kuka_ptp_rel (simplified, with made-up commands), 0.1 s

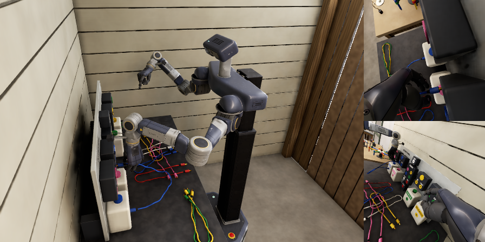R joints 82 69 -38 80 105 -103 -35, 407 -428 333, 12 32 -94, 76 58 30, 0, tips 33 78 94, 29 110 121, 6 41 64, -10 38 59, -22 37 54. L joints 41 91 -79 74 84 -97 146, 579 224 232, 30 -54 -79, 27 -74 61, 16, tips 15 -32 125, 23 -62 125, 7 -62 125, -10 -40 66, -22 -39 60. Torso joints 605. Base. Camera 567 1184 1014, -22 -83 -51, -97 24 2

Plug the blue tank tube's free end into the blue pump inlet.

L: GRIP(5.8)
L: SET_thumb({thumb_x 0.0, thumb_y -1.0, thumb_z 0.0})
L: SET_index({index_x 0.0, index_y 1.0, index_z 0.0})
L: SET_middle({middle_x 0.0, middle_y 1.0, middle_z 0.0})
